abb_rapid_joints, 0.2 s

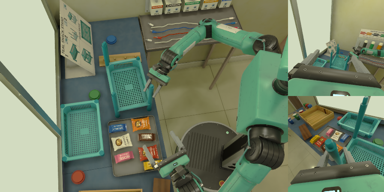R joints 52 38 -60 113 -111 52 -5, 574 -11 235, 29 74 -61, 93 -37 0, 48. L joints 15 40 29 134 -86 70 -16, 477 313 500, 68 -73 -7, -73 -67 -8, 110. Torso joints 763. Base. Camera 498 582 1433, 8 -42 -90, -97 -24 3
T_ROB_R: MoveAbsJ [52.4,37.7,-60.4,112.6,-111.3,52.1,-5.3], vmax, fine, tool0;
T_ROB_R: g_MoveTo 48.0;
T_ROB_L: MoveAbsJ [15.4,40.2,29.1,133.7,-86.3,69.8,-15.6], vmax, fine, tool0;
T_ROB_L: g_MoveTo 110.0;
Set_torso [763.0];
Set_base [0.0,0.0,0.0];

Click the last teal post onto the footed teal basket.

T_ROB_R: MoveAbsJ [52.5,37.8,-60.5,112.8,-111.4,52.4,-5.1], vmax, fine, tool0;
T_ROB_L: MoveAbsJ [15.4,40.1,29.2,133.7,-86.2,69.8,-15.6], vmax, fine, tool0;
Set_base [0.2,-0.1,0.0];
